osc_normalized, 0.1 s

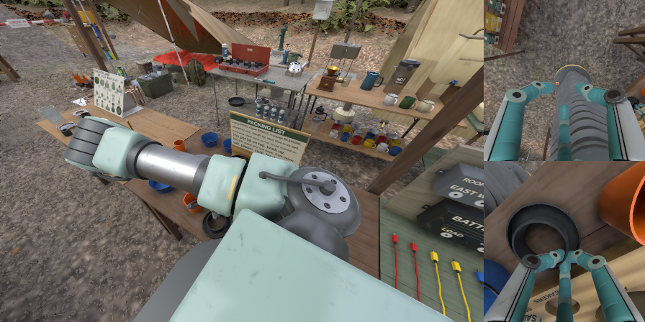R 322 -301 31, 0 0 -100, 44 -90 0, 0, tips 0 -7 146, 4 5 145, -7 5 145. L 353 331 383, 0 0 -100, 86 -50 0, 40, tips 0 28 147, 24 -14 147, -24 -14 147. Base. Head -59 45. Camera 67 -68 673, 36 -61 -71, -86 -51 0

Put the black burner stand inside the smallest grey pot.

[0.004, -0.006, 0.044, 0.000, 0.000, 0.000, 0.76, 0.000, 0.000, 0.000, 0.000, 0.000, 0.000, 0.000, 0.000, 0.000, 0.000, 0.000, 0.000, 0.000, 0.000, 0.000, 0.43, 0.000, 0.000, 0.000, 0.000, 0.000, 0.000, 0.000, 0.000, 0.000, 0.000, 0.000, 0.000, 0.000, 0.000]
